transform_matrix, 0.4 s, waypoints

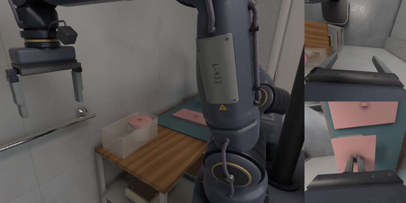R 409 -666 157, 3 -3 -100, 100 -2 3, 11. L 405 397 387, 0 0 -100, 0 100 0, 110. Base. Camera -13 568 534, 59 -73 -34, -78 -63 0
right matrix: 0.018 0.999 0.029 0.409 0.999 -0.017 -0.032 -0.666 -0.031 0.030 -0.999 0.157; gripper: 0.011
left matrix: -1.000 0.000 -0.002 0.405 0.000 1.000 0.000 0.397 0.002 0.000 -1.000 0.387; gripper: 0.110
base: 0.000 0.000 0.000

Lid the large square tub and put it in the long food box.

right matrix: 0.018 0.998 0.054 0.385 0.998 -0.015 -0.055 -0.660 -0.054 0.055 -0.997 0.137; gripper: 0.000
